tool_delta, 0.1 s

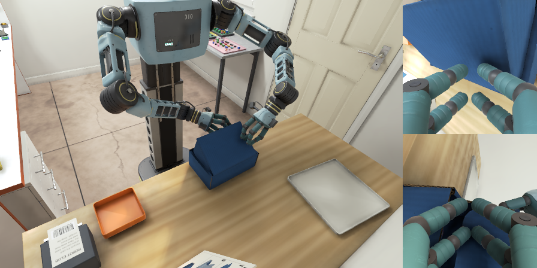R 149 625 746, 94 24 -24, 24 -97 -5, 3, tips 19 -10 131, 19 10 131, -19 9 131, -19 -7 130. L 212 585 648, -55 77 -33, 65 64 42, 9, tips 19 16 133, 19 -10 131, -19 -10 131, -19 10 131. Base. Camera 1513, 4 66 75, 100 -5 0

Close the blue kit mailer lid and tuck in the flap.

R499499502500500501501t500500499i500500500m500506502r500484504 L524496495500501500502t501502501i500499500m500500500r500500500 B500500500
